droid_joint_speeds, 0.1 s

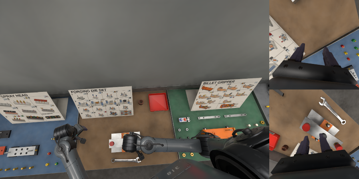R joints -8 15 -59 111 4 -94 36, 191 6 185, 0 0 -100, -35 94 0, 37. L joints -5 -1 9 95 -17 -90 28, 396 281 147, 0 0 -100, -35 94 0, 63. Torso joints 768. Base. Head -29 69. Camera 209 -27 995, 32 -17 -93, -48 -88 0

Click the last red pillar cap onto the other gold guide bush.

[-0.49, 0.54, 0.34, 0.46, 0.03, 0.24, -0.22, 0.61, 0.00, 0.00, 0.00, 0.00, 0.00, 0.00, 0.00, 0.34, 0.000, 0.000, 0.000, 0.00, 0.00, 0.00]
